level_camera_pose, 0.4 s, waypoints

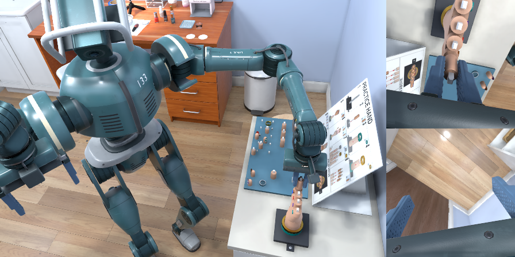R -366 546 389, 0 100 0, 81 0 59, 110. L 238 822 569, 0 100 -1, -97 0 25, 17. Base. Camera 1036, -7 70 71, 99 10 0
R408637347500600500581500559110 L559706392500600499403500525017 B500500500

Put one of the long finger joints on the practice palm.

L559708392500600500403500525012
